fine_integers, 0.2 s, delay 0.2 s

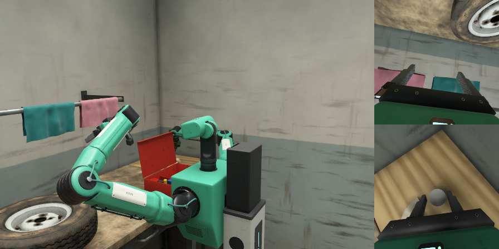R 716 -617 60, 45 -22 -87, -42 -91 1, 53. L 456 260 384, 87 0 -50, -1 100 0, 110. Base. Camera -548 1106 656, 53 -83 -17, -84 -54 -2
71628,-61656,5995,28551,-6289,7641,5327,45576,26019,38435,-103,20915,-9,11000,0,0,0

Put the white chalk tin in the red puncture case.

71647,-61661,6024,28549,-6287,7642,5027,45597,26029,38426,-114,20913,-25,11000,0,-2,-2
